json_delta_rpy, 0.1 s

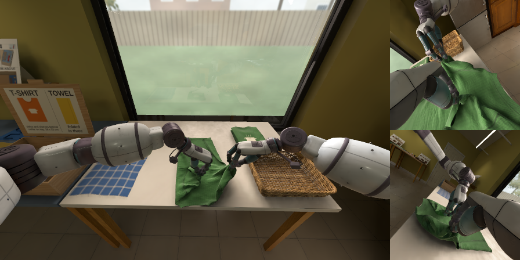R 630 -175 111, 7 42 -91, 14 89 42, 0, tips 21 52 154, 32 62 155, 5 63 154. L 634 -29 52, 0 0 -100, -13 99 0, 0, tips 18 -48 153, 26 -64 155, 6 -57 153. Base. Head 0 35. Camera 233 0 581, 82 0 -57, 0 -100 0

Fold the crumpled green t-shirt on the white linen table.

{"right": {"position": {"x": -2.0, "y": 0.0, "z": 0.0}}, "left": {"position": {"x": -4.0, "y": 0.0, "z": -1.0}}}
